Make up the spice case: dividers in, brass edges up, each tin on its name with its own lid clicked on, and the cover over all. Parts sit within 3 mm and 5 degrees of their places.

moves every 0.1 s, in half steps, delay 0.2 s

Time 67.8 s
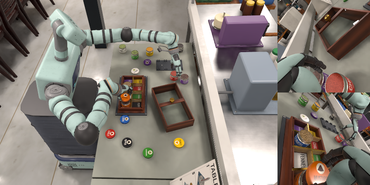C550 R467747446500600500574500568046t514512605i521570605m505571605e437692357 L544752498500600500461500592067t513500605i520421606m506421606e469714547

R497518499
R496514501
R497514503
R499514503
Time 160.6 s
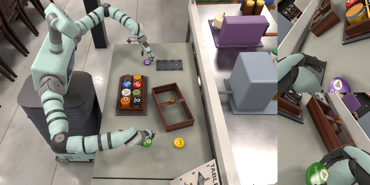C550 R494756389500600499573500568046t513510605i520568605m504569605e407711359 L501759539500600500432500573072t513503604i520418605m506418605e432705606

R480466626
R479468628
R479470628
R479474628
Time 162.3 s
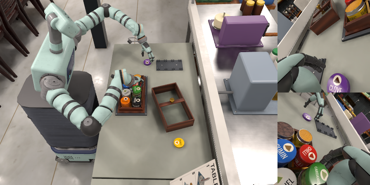C550 R483746461500600500573500568046t513510605i520568605m504569605e434712378 L501759540500600500432500573072t513503604i520418605m506418605e432705606

R499498496
R497498499
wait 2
R496506501501500497500
R496514501
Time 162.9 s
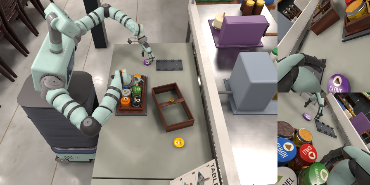C550 R483747460500600500573500568046t513510605i520568605m504569605e434712378 L502759539500600500432500573072t513503604i520418605m506418605e433705606

R496518501
R498518501
R498516501
R497514499
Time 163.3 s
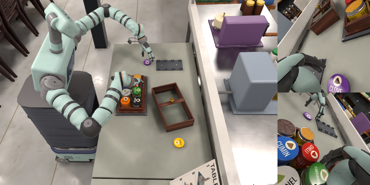C550 R483750461501600501573499568046t513510605i520568605m504569605e434715378 L502759539500600500432500573072t513503604i520418605m506418605e433705606

R497514499
R497514499t501536489m501480494
R497518499
R499522498
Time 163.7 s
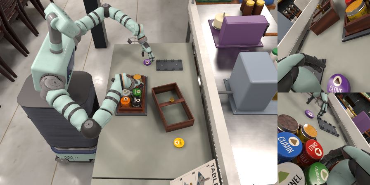C550 R483753461501600501573498568046t512510604i520568605m504569605e434716378 L501759539500600500432500573072t513503604i520418605m506418605e433705606

R499522498500500500500t504537489m500481495
R499516498
R499506496
R499496496
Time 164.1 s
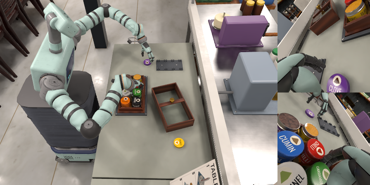C550 R483755461502600501573497568046t512509604i520567605m505568605e433718378 L501759539500600500432500573072t513503604i520418605m506418605e433705605

R499486498
R497480499
R496482499
R496490499
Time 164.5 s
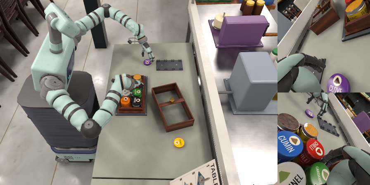C550 R484753461502600501573498568046t513509604i520567605m505568605e434716378 L502759539500600500432500573072t513503604i520418605m506418605e433705606

R497494499
hold
L497498499
hold
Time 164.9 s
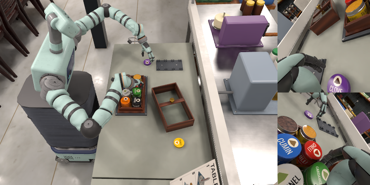C550 R483752461502600501573498568046t513509604i520567605m505568605e434715378 L501759539500600500432500573072t513503604i520418605m506418605e433705606

R497502499t501520497i499491499m500490498 L497506499t500494500i500505500m500505500
R496512499t501500500i500499500m500499500 L497520499
R496514501t500499500i500501500m500501500 L497530499t500494500i500505500m500505500e505510496
R498506501t500499500i500502500m500502500 L498530501t500495500i500505500m500505500
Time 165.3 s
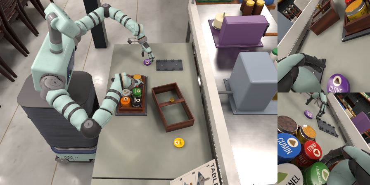C550 R483753461502600501573498568047t513508604i520567605m505569605e433716378 L501761539500600500432500573067t513500604i520421605m506421605e433706605

Rt500499500i500502500m500503500 L498520501t500494500i500505500m500505500
Rt500499500i500503500m500503500 L498508501i500505500m500505500
R499488498t500493499i500508500m500508500 L497500499t500495500i500505500m500505500
R499470498t500490500i500513500m500513500 Lt500495500i500505500m500505500
